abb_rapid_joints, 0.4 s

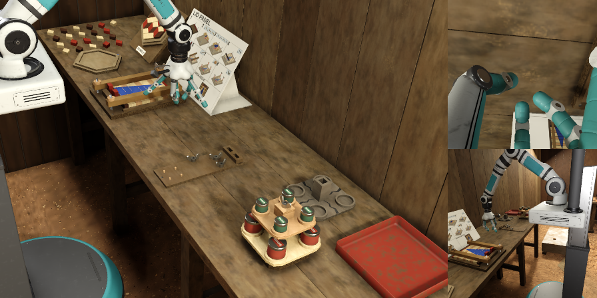R joints -5 43 103 1 34 -40, 589 50 906, 0 1 -100, 72 70 0, 27, tips 0 -22 146, 111 -36 131, 13 17 147, -13 17 147, -113 -37 129. Torso joints 772. Base. Camera -96 -1494 1827, 41 72 -56, 88 -47 5
MoveAbsJ [-5.0,43.0,102.6,0.9,34.3,-39.9], vmax, fine, tool0;
g_MoveTo 27.0;
Set_thumb [0.0,-21.7,146.5];
Set_index [111.4,-36.2,130.6];
Set_middle [12.6,17.5,146.6];
Set_ring [-12.6,17.1,146.8];
Set_little [-112.8,-36.8,129.0];
Set_torso [771.9];
Set_base [0.0,0.0,0.0];

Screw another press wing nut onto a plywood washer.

MoveAbsJ [6.5,43.0,104.9,0.1,31.9,-68.3], vmax, fine, tool0;
g_MoveTo 27.4;
Set_index [112.8,-36.8,129.2];
Set_middle [12.2,17.7,146.4];
Set_ring [-13.0,16.9,146.9];
Set_little [-112.8,-36.5,129.8];
Set_base [0.1,-0.1,0.0];
